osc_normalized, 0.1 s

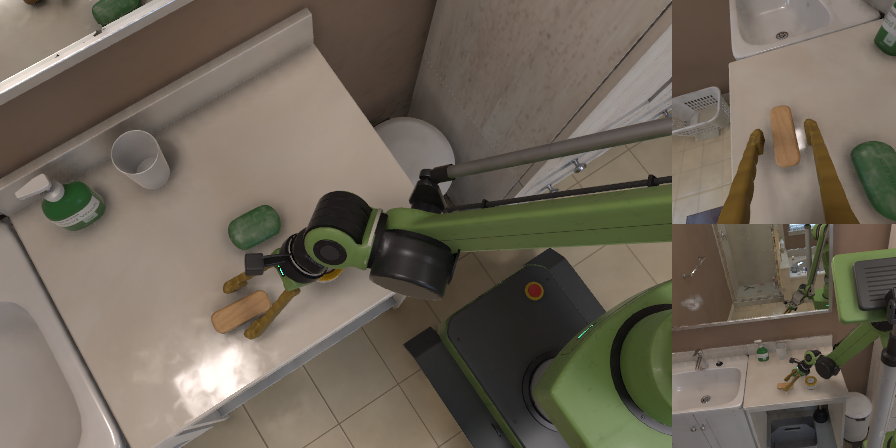R 483 521 41, 6 64 -77, 100 -9 0, 62. Camera 300 467 1025, 22 -14 -97, -54 -84 0

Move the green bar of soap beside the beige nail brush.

[0.077, -0.098, 0.057, -0.002, 0.004, 0.016, -0.83]
